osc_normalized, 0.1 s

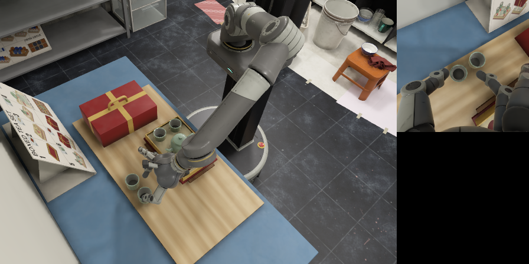R 686 296 923, 48 -32 -82, -52 -86 4, 62, tips 0 -44 176, 30 124 157, 0 42 178, -30 123 159. Camera 890 738 1909, -40 -43 -81, -80 59 8

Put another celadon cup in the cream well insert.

[0.013, 0.010, -0.015, 0.000, -0.002, 0.007, 0.18, 0.000, 0.000, 0.000, 0.000, 0.000, 0.000, 0.000, 0.000, 0.000, 0.000, 0.000, 0.000]
